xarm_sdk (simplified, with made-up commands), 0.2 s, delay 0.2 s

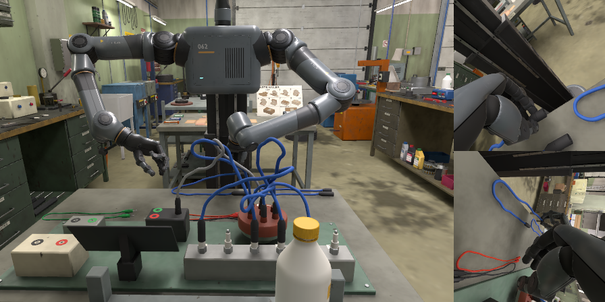R 391 -191 145, 53 55 -64, -77 63 -10, 20, tips 17 28 123, 25 65 125, 6 65 124, -13 40 67. L 219 64 83, 3 -6 -100, 99 13 2, 6, tips 16 -37 123, 25 -61 125, 6 -58 124, -13 -42 57. Base. Camera 1281 107 473, -96 -8 -28, -8 100 -1
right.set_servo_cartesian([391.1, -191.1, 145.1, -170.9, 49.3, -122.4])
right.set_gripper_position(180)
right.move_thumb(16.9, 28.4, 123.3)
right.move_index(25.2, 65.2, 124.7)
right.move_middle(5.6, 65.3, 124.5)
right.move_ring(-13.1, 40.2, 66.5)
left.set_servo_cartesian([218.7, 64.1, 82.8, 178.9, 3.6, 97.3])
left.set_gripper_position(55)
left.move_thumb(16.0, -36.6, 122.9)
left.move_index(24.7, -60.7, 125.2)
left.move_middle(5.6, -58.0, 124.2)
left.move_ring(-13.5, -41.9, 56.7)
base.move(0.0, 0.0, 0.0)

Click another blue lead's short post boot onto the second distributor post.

right.set_servo_cartesian([390.9, -190.7, 145.2, -170.8, 49.2, -122.4])
right.set_gripper_position(177)
right.move_thumb(17.0, 29.3, 122.9)
right.move_index(25.3, 64.8, 124.2)
right.move_middle(5.6, 64.9, 124.0)
right.move_ring(-13.3, 40.2, 66.8)
left.set_servo_cartesian([239.8, 78.2, 111.1, 179.4, 20.0, 100.7])
left.set_gripper_position(0)
left.move_thumb(19.9, -59.9, 112.9)
left.move_index(23.7, -46.5, 119.7)
left.move_middle(5.6, -46.6, 118.8)
left.move_ring(-13.4, -42.1, 56.5)
base.move(0.1, 0.0, 0.0)
